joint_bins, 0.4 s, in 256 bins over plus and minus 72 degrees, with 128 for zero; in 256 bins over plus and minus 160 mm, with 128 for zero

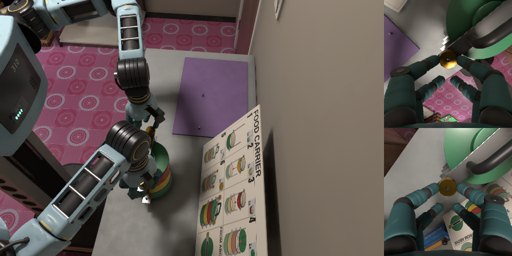R joints 86 45 -78 105 -91 100 -169, 465 -169 197, 0 0 -100, 68 74 0, 23, tips 19 -20 131, 19 20 131, -19 15 131, -19 -16 131. L joints 102 20 -97 97 -79 86 -55, 438 16 197, 1 0 -100, -66 -75 0, 24, tips 18 20 130, 19 -20 130, -19 -12 129, -19 12 129. Torso joints 689. Base. Camera 617 -453 916, -5 55 -83, 100 9 0

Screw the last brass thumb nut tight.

128 128 128 128 128 128 127 9 128 150 116 128 97 108 128 100 109 128 155 109 128 128 128 128 128 128 128 10 128 105 116 128 162 108 128 158 107 128 98 107 128 128 128 128
